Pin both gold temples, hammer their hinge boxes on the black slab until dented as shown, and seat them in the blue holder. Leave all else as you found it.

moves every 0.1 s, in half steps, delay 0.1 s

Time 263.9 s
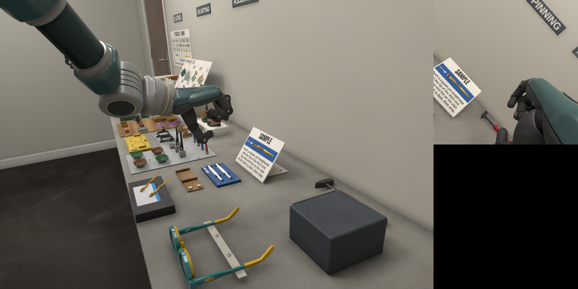C520 R498547398550585519567449554021t516522607i517572607m506543574r490540566l479539560e440461320

Re498500500
Re500500498
Re500498498
Re500500500
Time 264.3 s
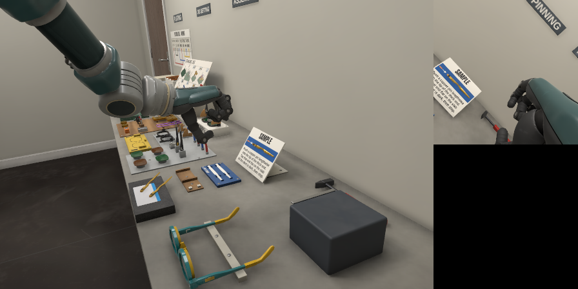C520 R498547398550585519567449554021t516522607i517572607m506543574r490540566l479539560e440461319

Re500498498
R491502505494492497500t501505499i501496500e500500500
R473514516485472494500i501490500e502502500
R459526528475454490500t501504500i501495500e502504500
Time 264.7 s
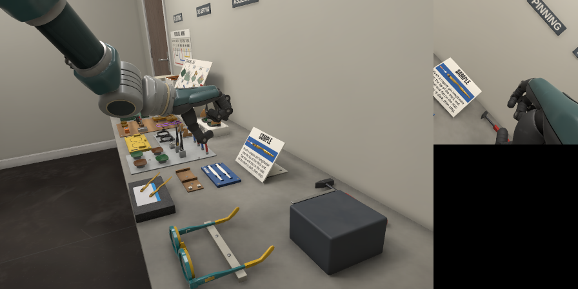C520 R497548399550585519564449558018t517524606i517570607m506543574r490540566l479539560e440461320

R454532533469448491500i500495500e503508505
R452532533467448491500t500501500i500497500e505510505
R452532533465450492500t500502500e505512507
R455530531467452493500t500503500e507514507
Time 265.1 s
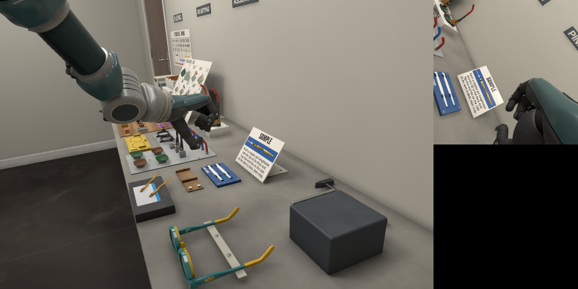C520 R488555405549586518534463587011t517527606i518563608m506543574r490540566l479539560e441463321

R459524530471456493500t500502500
R461520528475458494500t500499500
R468514523480466497500t500501499i500499499
R477506515488476498500t501506498i501494498m500500498r500500498l500500498
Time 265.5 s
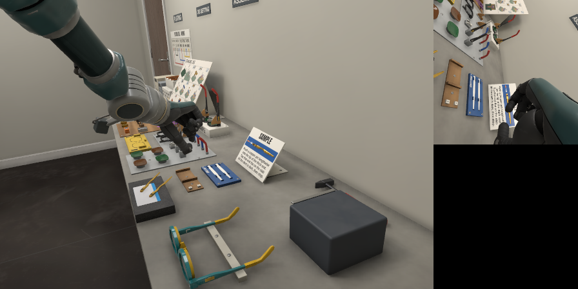C520 R480560411547587515503481598010t517529606i518563608m506543574r490540566l479539560e443466323

R482500511492482499500t501511496i502490496m500500497r500500497
R484498512492484499500t500501501i500501501m500500501r500500501l500500501e496504499
R484498512492484499500r500500502l500500501e492510497
R482500509492484501500e489520494
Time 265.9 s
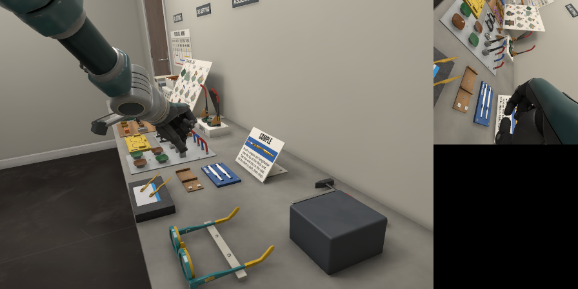C520 R477561413546587516489488599001t518535605i519558607m506543573r490540565l479539559e442467323

R484500512492484499500e498510500
R484500514494482499500t500499500
R488498512494484499500
R487500506494486499500
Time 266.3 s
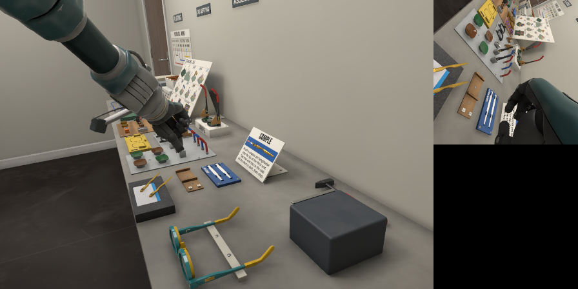C520 R474561415545588517478492597006t517532606i518562608m506543574r490540566l479539559e443467324

R485500506494486499500
R483502505494486501500
R485502508494486501500
R485502508494486499500
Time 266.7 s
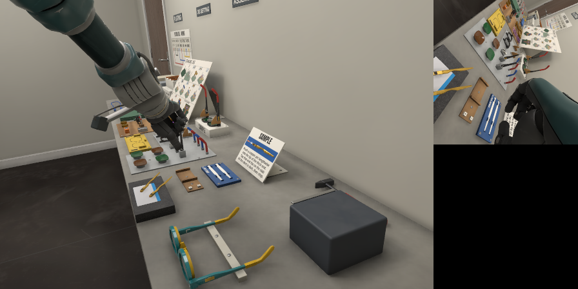C520 R472561417543588518469496595006t517532606i518562608m506543574r490540566l479539559e446465326

R482502509494486499500
R483502507494486501500
R482502509494484501500
R482504511492482501500
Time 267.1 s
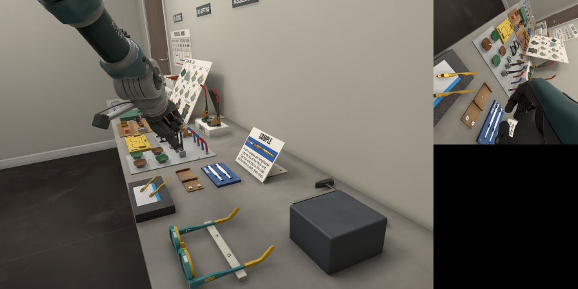C520 R470562418542589518460500592006t517532606i518562608m506543574r490540566l479539559e449462330

R480504513492480501500
R478502513494480501500
R476502512494480501500
R478504513491478503500
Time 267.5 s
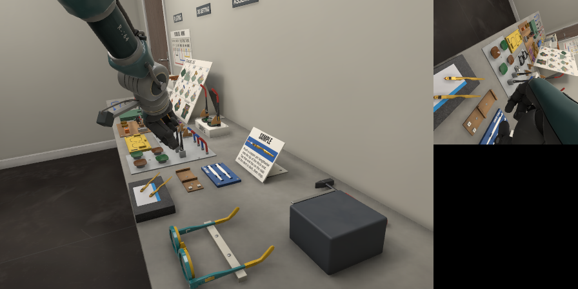C520 R467563420539590519448505585006t517532606i518562608m506543574r490540566l479539559e452462333

R475518520484468510500
R468536525479456517500
R463546531476450523500
R461548530478448525500
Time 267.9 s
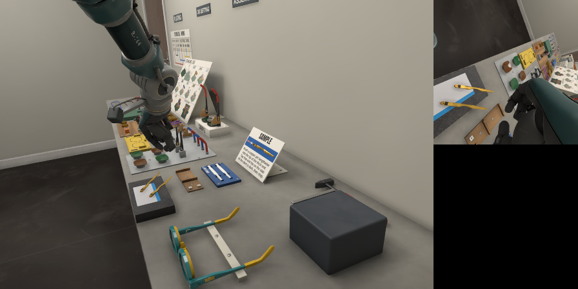C520 R462569424527595516428509568006t517532606i518562608m506543574r490540566l479539559e458466345

R461550530478448525500
R463550527476450523500
R470542524479458519500
R477532519484468514500
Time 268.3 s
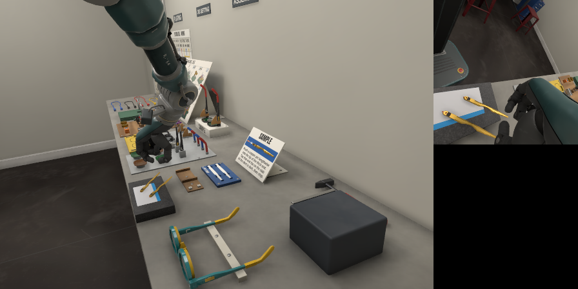C520 R454580430506600506407503536006t517532606i518562608m506543574r490540566l479539559e463476367

R484518510491482509500
hold
hold
hold
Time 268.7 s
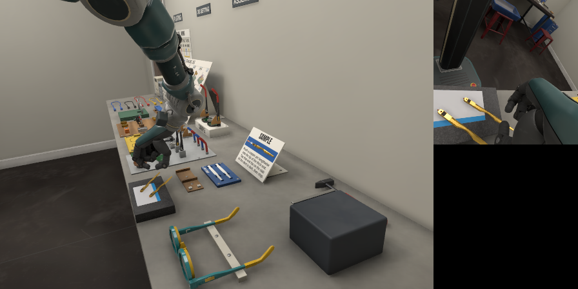C520 R451583432500600500403500526006t517532606i518562608m506543574r490540566l479539559e464479372

hold
hold
R500500502
hold
hold
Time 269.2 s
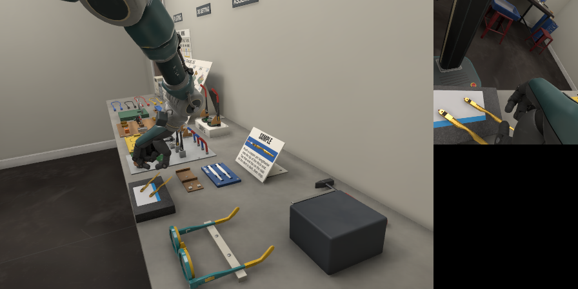C520 R452583432500600500403500526006t517532606i518562608m506543574r490540566l479539559e464479372

hold
R492508487500498500500
R484516471
R480524460500498498500
R478526458500498498500
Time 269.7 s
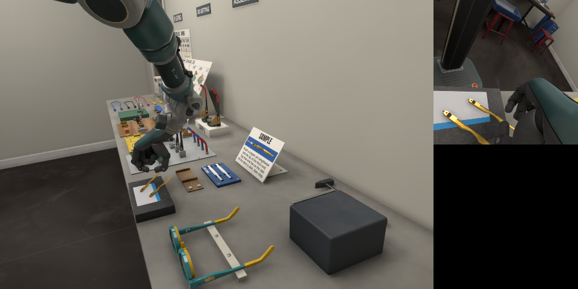C520 R450585428500600500403500525006t517532606i518562608m506543574r490540566l479539559e463480369

R483526469e496508489
R491520482
R497512495
R498508498
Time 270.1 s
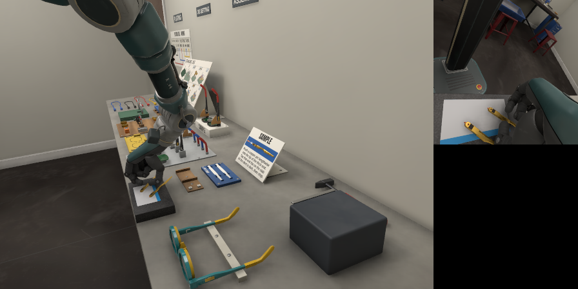C520 R448591422500600500403500524006t517532606i518562608m506543574r490540566l479539559e462481368

hold
hold
Rt500503500i500498500
Rt500505500i500495500
hold
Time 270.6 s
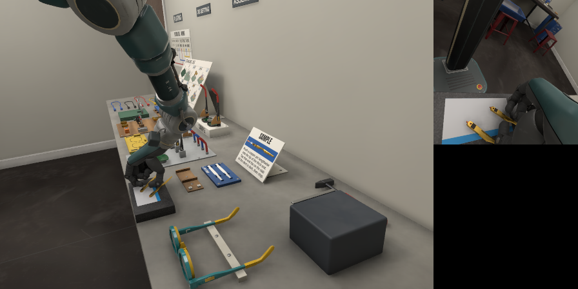C520 R448591422500600500403500524004t517533606i518561608m506543574r490540566l479539559e462482368

Ri500495500
Ri500495500
Rt500501500
Rt500502500i500495500
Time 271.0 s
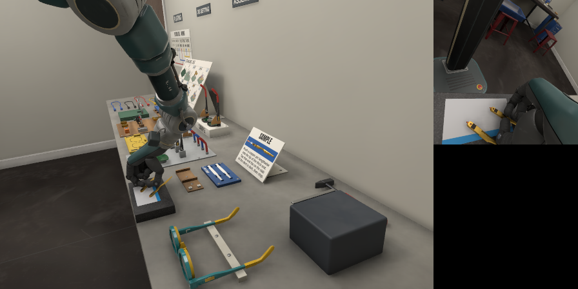C520 R448591422500600500403500524000t517537606i519556608m506543574r490540566l479539559e462482368

Rt500499499i500499499
Rt501501498i501497498m500500498r500500498l500500499
Rt501502498m500500497r500500497l501500497
Rt500504499i500497499m500500497
